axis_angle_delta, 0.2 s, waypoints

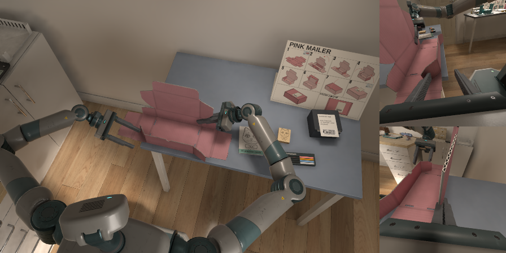R 676 -103 53, 0 83 -55, 100 0 -1, 2. L 525 169 39, 0 -87 -50, -100 0 0, 75. Base. Camera -22 -260 1207, 49 15 -86, 24 -97 -3

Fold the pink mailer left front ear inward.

right position: 0.0 0.1 -0.8; rotation: -0.53 -0.18 0.83 0.7; gripper: 0.0
left position: 1.1 -3.0 0.0; rotation: 0.17 -0.34 0.92 0.7; gripper: 7.5
base: 0.0 0.0 0.0
